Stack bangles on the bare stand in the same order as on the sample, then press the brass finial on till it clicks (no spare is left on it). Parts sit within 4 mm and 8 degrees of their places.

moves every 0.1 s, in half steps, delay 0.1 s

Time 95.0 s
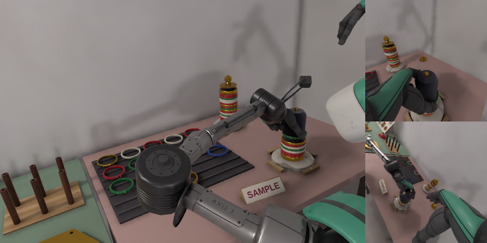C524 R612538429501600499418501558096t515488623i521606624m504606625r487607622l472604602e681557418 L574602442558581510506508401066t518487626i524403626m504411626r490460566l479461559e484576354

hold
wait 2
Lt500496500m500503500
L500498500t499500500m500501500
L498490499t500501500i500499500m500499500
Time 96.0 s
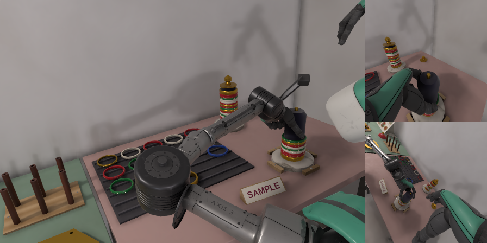C524 R612538429501600499418501558096t515488623i521606624m504606625r487607622l472604602e681557418 L572595442558581511507508401072t518491626i524399625m504407626r490460566l479461559e485574353

L492406500t498510499i500501500m502495500e511466497
L468424497t498509499i500503500
L436452493500498500500t498506499i500503500
L409486490500492500500
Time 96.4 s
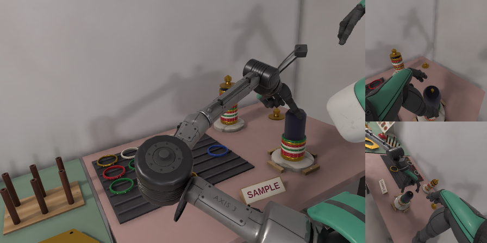C524 R612538429501600499418501558096t515488623i521606624m504606625r487607622l472604602e681557418 L568581441558581511507508401084t516501625i524402626m505403626r490460566l479461559e486570352

L402508488500486500500t499502499
L400522487500482500500m501500499e470522436
L400526487499478502500
L402528488499476502500
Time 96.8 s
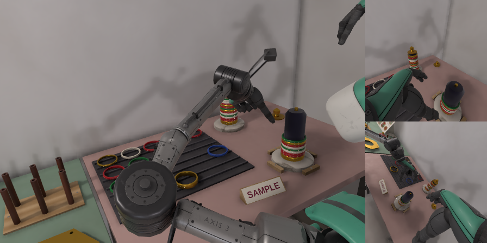C524 R612538429501600499418501558096t515488623i521606624m504606625r487607622l472604602e681557418 L546583439557580517518508402086t515503625i524403626m506403625r490460566l479461559e479575341

L402532488499474502500
L402532488499474502500
L404534488499472502500
L404534488499472502500
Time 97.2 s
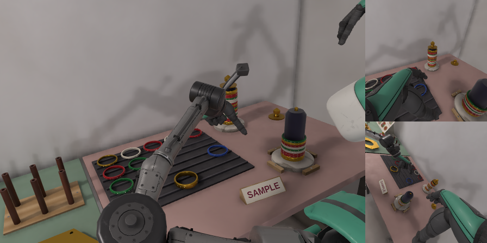C524 R612538429501600499418501558096t515488623i521606624m504606625r487607622l472604602e681557418 L525590437552581527536508407086t515504624i524403626m506403625r490460566l479461559e475580328

L404534488500472500500e493518450
L406534489500472500500e498514454
L406534489499472502500
L406534489499472502500
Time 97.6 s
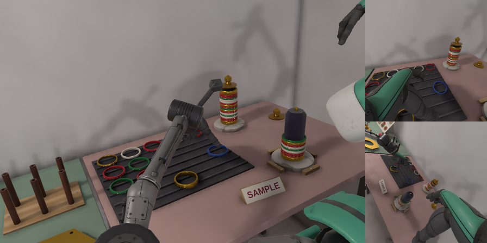C524 R612538429501600499418501558096t515488623i521606624m504606625r487607622l472604602e681557418 L504597435545581538554508417086t515504624i524403626m506403625r490460566l479461559e474585318

L404538486498472501500
L404538488498474501500
L403536490499476502500
L405536491499478502500
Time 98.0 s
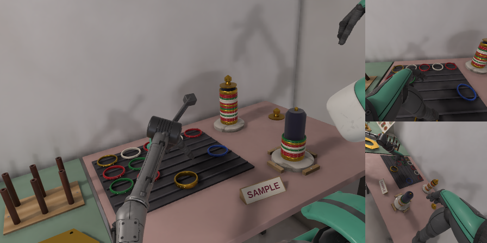C524 R612538429501600499418501558096t515488623i521606624m504606625r487607622l472604602e681557418 L483605432536582544569508428086t515504624i524403626m507403625r490460566l479461559e474589311

L408536489500480500500
L420530491500486500500
L438524492500492500500
L466512495
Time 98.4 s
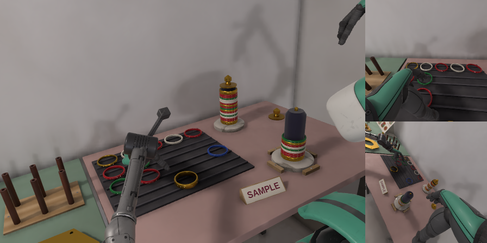C524 R612538429501600499418501558096t515488623i521606624m504606625r487607622l472604602e681557418 L465612430531582548578508437086t515504624i524403626m507403625r490460566l479461559e474591308

hold
L500498500
hold
L500502500
L501520498
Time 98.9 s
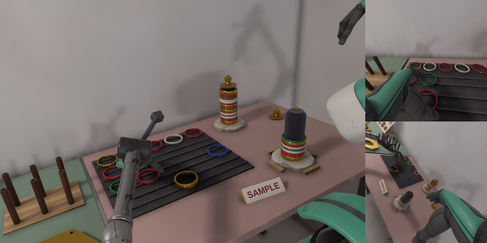C524 R612538429501600499418501558096t515488623i521606624m504606625r487607622l472604602e681557418 L462613430530582549578508438086t515504624i524403626m507403625r490460566l479461559e474592307

L501540496
L501542496
L501530498
L501516498
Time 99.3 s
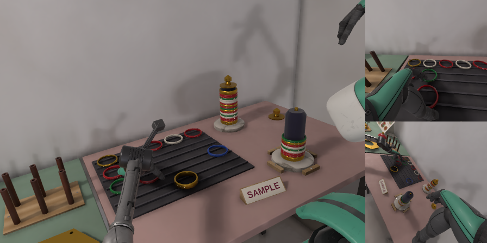C524 R612538429501600499418501558096t515488623i521606624m504606625r487607622l472604602e681557418 L462621430530582548578508438086t515504624i524403626m507403625r490460566l479461559e474593306

hold
hold
Lt501495500m498505500
Lt502487501
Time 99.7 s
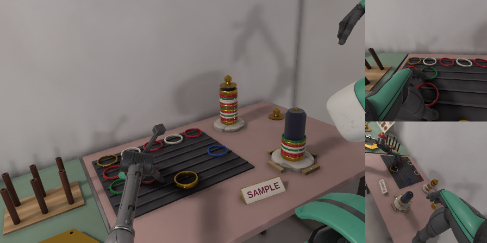C524 R612538429501600499418501558096t515488623i521606624m504606625r487607622l472604602e681557418 L462622430530582549578508438086t515504624i524403626m506403625r490460566l479461559e474593306

Lm498506500
Lt501489501m499505500
Lt501490500m499504500
Lm499504500
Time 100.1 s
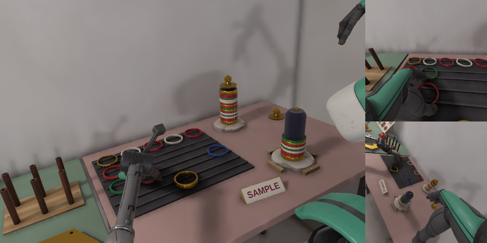C524 R612538429501600499418501558096t515488623i521606624m504606625r487607622l472604602e681557418 L462622430530582549578508438069t517490625i524403626m504410625r490460566l479461559e474593306

Lt501492500
Lt501491500
hold
Lt499493500m500505500
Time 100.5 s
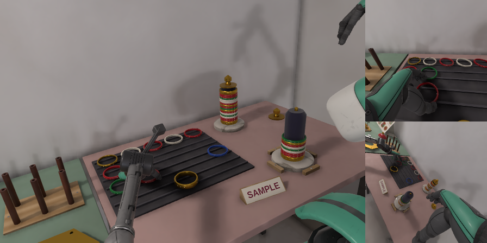C524 R612538429501600499418501558096t515488623i521606624m504606625r487607622l472604602e681557418 L462622430530582549578508438065t519485626i524403626m503408625r490460566l479461559e474593306

hold
Lm501506500
L500496500
L502482501
L508462500
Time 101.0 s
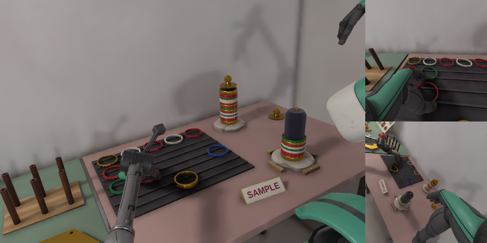C524 R612538429501600499418501558096t515488623i521606624m504606625r487607622l472604602e681557418 L462621430530582548578508438065t518486626i524403626m503408625r490460566l479461559e474593306

L526438503
L546422504500504500500e497480512
L566420508499510502500e496476514
L578424509500516500500
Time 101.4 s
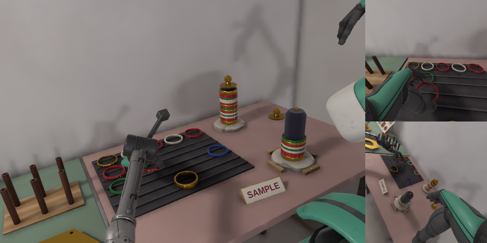C524 R612538429501600499418501558096t515488623i521606624m504606625r487607622l472604602e681557418 L467610430531582548577508437065t518486626i524403626m503408625r490460566l479461559e474591307

L587436509500520500500
L593440509500524500500
L597448508500526500500
L599450510501528498500
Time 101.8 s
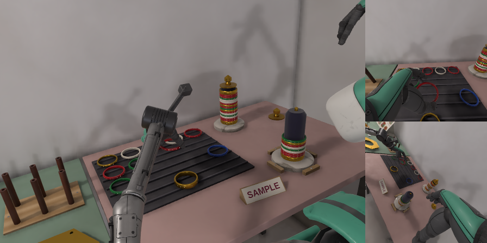C524 R612538429501600499418501558096t515488623i521606624m504606625r487607622l472604602e681557418 L485596432537582544568509427065t518486626i524403626m503408625r490460566l479461559e474587312

L601456511501528498500e503476534
L601460511501528498500e504472538
L603464511501530498500e505474543
L605468512501530498500e508474548
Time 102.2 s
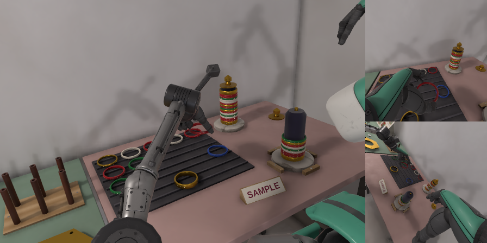C524 R612538429501600499418501558096t515488623i521606624m504606625r487607622l472604602e681557418 L507586434545582536552508415065t518486626i524403626m503408625r490460566l479461559e474582320

L605470512500530500500
L605474512500530500500
L606476512501528498500
L608480513501526498500
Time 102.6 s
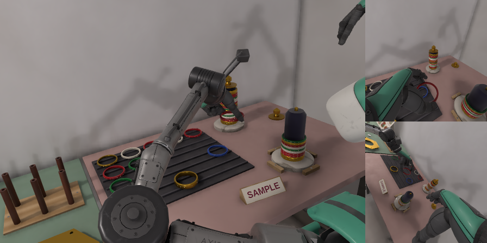C524 R612538429501600499418501558096t515488623i521606624m504606625r487607622l472604602e681557418 L532580437553582524530508405065t518486626i524403626m503408625r490460566l479461559e477575334

L608482513501524498500e523476560
L608486513501524498500e527474559
L608490513501520498500e531476560
L607494510502516499500e534476557
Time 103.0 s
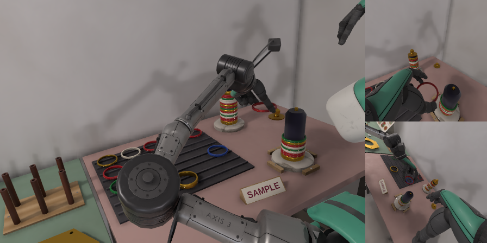C524 R612538429501600499418501558096t515488623i521606624m504606625r487607622l472604602e681557418 L553577439556581515514508401065t518486626i524403626m503408625r490460566l479461559e481571344

L591498508502510499500e532476544
L567500506e527480532
L534500503e516490519
L510500501500500500500
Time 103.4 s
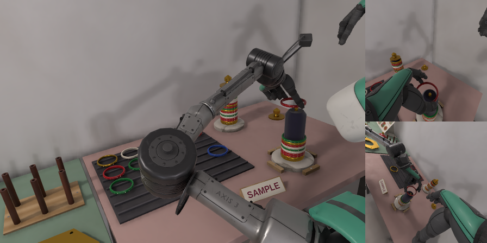C524 R612538429501600499418501558096t515488623i521606624m504606625r487607622l472604602e681557418 L572576441558581511506509401065t518486626i524403626m503408625r490460566l479461559e488567354

hold
hold
hold
hold
L500514500
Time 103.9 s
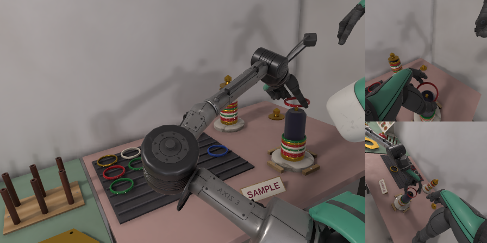C524 R612538429501600499418501558096t515488623i521606624m504606625r487607622l472604602e681557418 L574576441558581511506509401065t518486626i524403626m503408625r490460566l479461559e489566355

L500530500
L500540500
L500544500
L501556498
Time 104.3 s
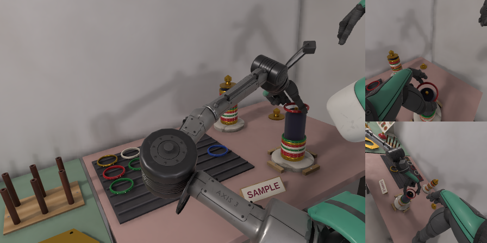C524 R612538429501600499418501558096t515488623i521606624m504606625r487607622l472604602e681557418 L574581441558581511506509401065t518486626i524403626m503408625r490460566l479461559e487568354

L501568498
L501570498e491520495
L500562500
L501546498
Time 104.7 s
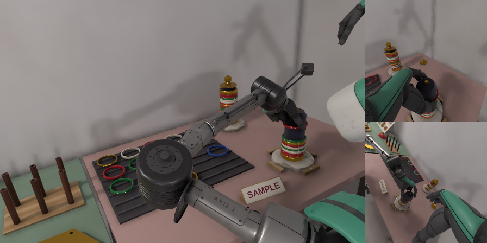C524 R612538429501600499418501558096t515488623i521606624m504606625r487607622l472604602e681557418 L574596441558581511506509401065t518486626i524403626m503408625r490460566l479461559e485574354

L501530498
L500514500
hold
L501500498
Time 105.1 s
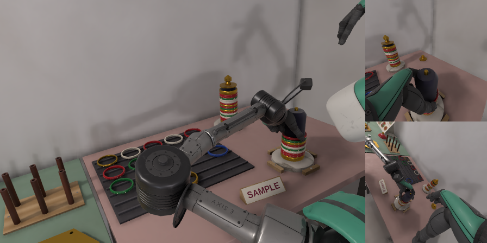C524 R612538429501600499418501558096t515488623i521606624m504606625r487607622l472604602e681557418 L574602441558581511506509401065t518486626i524403626m503408625r490460566l479461559e484576354

hold
Lt499495500m500504500
Lt500498500m500502500
L500498500t500501500m500499500
L498490499t500501500i500498500m500499500
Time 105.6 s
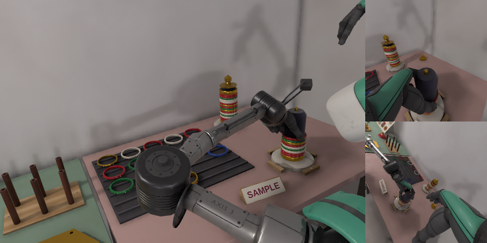C524 R612538429501600499418501558096t515488623i521606624m504606625r487607622l472604602e681557418 L574602441558581511506509401066t518486626i524403625m503408625r490460566l479461559e484576354

L494478498t500502500i500497500m500498500
L492456500t500503500i500497500m500498500
L492436500t500505500i500497500m500496500e505478497
Re497502503 L494414500t498511500i500499500m502497500e511468497
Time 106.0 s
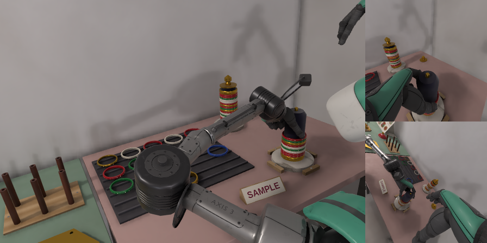C524 R612538429501600499418501558096t515488623i521606624m504606625r487607622l472604602e681557418 L573598441558581511506509401071t518488626i524400625m503406625r490460566l479461559e484575353

L489404501t498511499i500502500e510466494
L459432506t498509499i500504500m502499500
L423462508t498506499i500503500
L400492510500494500500i500502500
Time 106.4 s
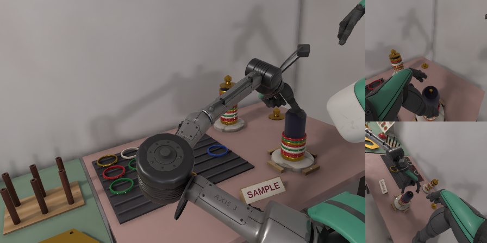C524 R612538429501600499418501558096t515488623i521606624m504606625r487607622l472604602e681558419 L566580442557581511506509401084t516501625i524401626m505403625r490460566l479461559e484571351

L394506511500490500500t499502499m501500500
L396514509500486500500e476522458
L398518510500484500500e479518457
L398520510500484500500e483518462
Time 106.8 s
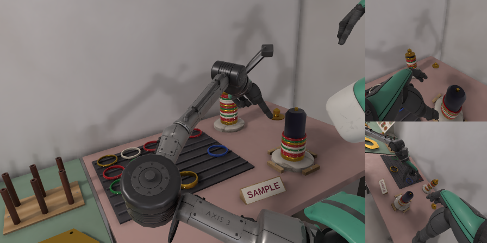C524 R612538429501600499418501558096t515488623i521606624m504606625r487607622l472604602e681557419 L544581444557581515514509401086t515503624i524403626m506403625r490460566l479461559e479576342

L397522512500482500500e484520467
L397522512500480500500e489518472
L400524510499480502500e489514470
L400524508499480502500
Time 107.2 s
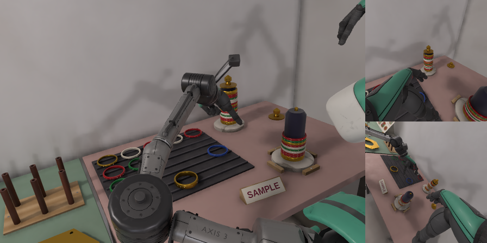C524 R612538429501600499418501558096t515488623i521606624m504606625r487607622l472604602e681558419 L525586446555581522526508404086t515503624i524403626m506403625r490460566l479461559e477579337

L400526508499478502500
L398526510499478502500
L397526512500478500500
L400526510500478500500
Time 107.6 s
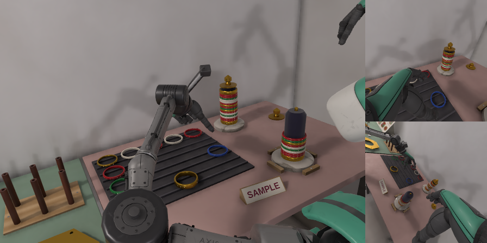C524 R612538429501600499418501558096t515488623i521606624m504606625r487607622l472604602e681557419 L500592449550581530542508409086t515503624i524403626m506403625r490460566l479461559e475583331

L400524510499476502500
L400526510501476502500e499502498
L402526511501478502500
L400526510499478502500
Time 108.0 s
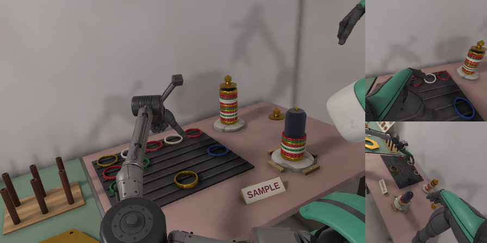C524 R612538429501600499418501558096t515488623i521606624m504606625r487607622l472604602e681557419 L478598451544582538556508418086t515503624i524403626m506403625r490460566l479461559e475585331

L400530510500478500500
L400530510500480500500
L400528510499480502500
L400526510501482502500e505502528
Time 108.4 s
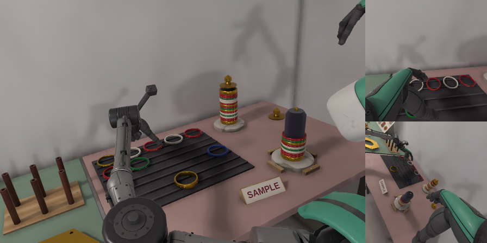C524 R612538429501600499418501558096t515488623i521606624m504606625r487607622l472604602e681557419 L459603453539582543566508426086t515503624i524403626m506403625r490460566l479461559e475586333

L401526513501482502500
L399526512502484501500
L401526513500486500500
L414522510499490502500
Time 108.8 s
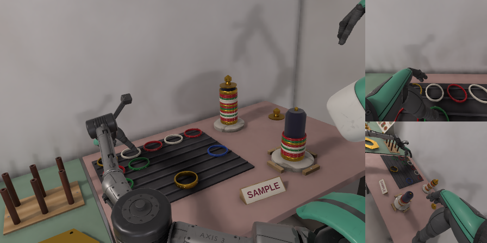C524 R612538429501600499418501558096t515488623i521606624m504606625r487607622l472604602e681557419 L435610456532582548576508435086t515503624i524403626m506403625r490460566l479461559e478588345

L435514509501494502500
L463508507
hold
hold
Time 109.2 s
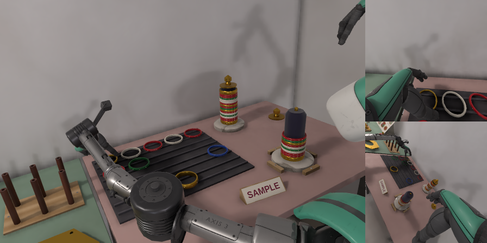C524 R612538429501600499418501558096t515488623i521606624m504606625r487607622l472604602e681557419 L424614457530582549578508438086t515503624i524403626m506403625r490460566l479461559e482589354

hold
L503520495
L504542493
L502546494
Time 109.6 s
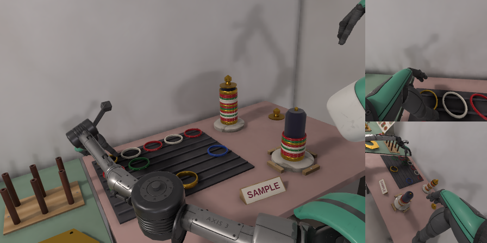C524 R612538429501600499418501558096t515488623i521606624m504606625r487607622l472604602e681557419 L424615457530582549578509438086t515503624i524403626m506403625r490460566l479461559e481590353

L501532498
L501514498
L501504498
hold
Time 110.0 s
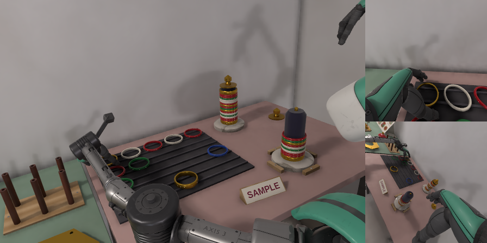C524 R612538429501600499418501558096t515488623i521606624m504606625r487607622l472604602e681557419 L424622456530582549578509438086t515503624i524403626m506403625r490460566l479461559e480594350

hold
Lt501494500m498506500
Lt502488501
Lt502488501m498506500
Lt502489501m499505500
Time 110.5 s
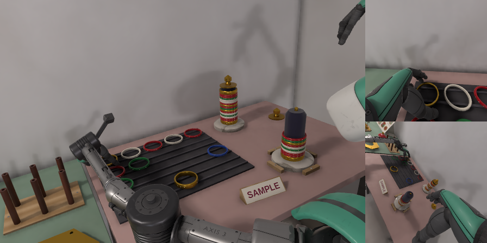C524 R612538429501600499418501558096t515488623i521606624m504606625r487607622l472604602e681557419 L424623456530582549578509438075t516495625i524403626m505408625r490460566l479461559e480594350

Lt501490500m499505500
Lt501492500m500504500
Lt501491500m500505500
Lt500490500
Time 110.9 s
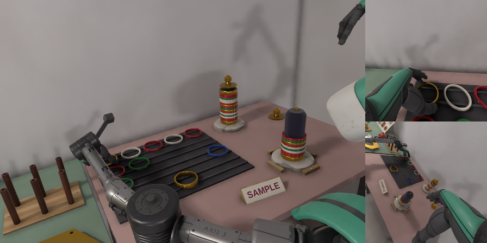C524 R612538429501600499418501558096t515488623i521606624m504606625r487607622l472604602e681557419 L424622456530582549578509438067t518488625i524403626m504410625r490460566l479461559e480594350

hold
Lt499492500
Lt499493500m500507500
hold
L500496500
L504482499
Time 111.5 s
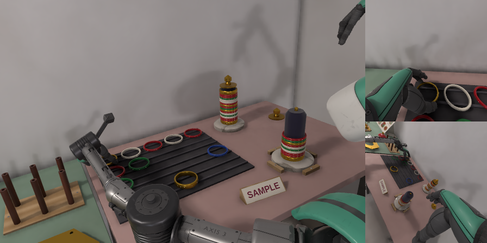C524 R612538429501600499418501558096t515488623i521606624m504606625r487607622l472604602e681557419 L424622456530582549578509438065t518486626i524403626m503409626r490460566l479461559e480594350

L511462499
L532440496e490468468
L554428492
L573428489498504499500
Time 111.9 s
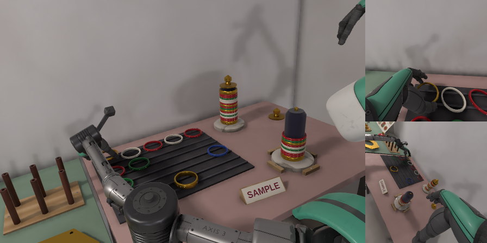C524 R612538429501600499418501558096t515488623i521606624m504606625r487607622l472604602e681557419 L427615456530582549578509438065t518486626i524403626m503409626r490460566l479461559e479590347

L586436488498510499500
L594442490498514499500
L598448489501518498500
L602452490501520498500
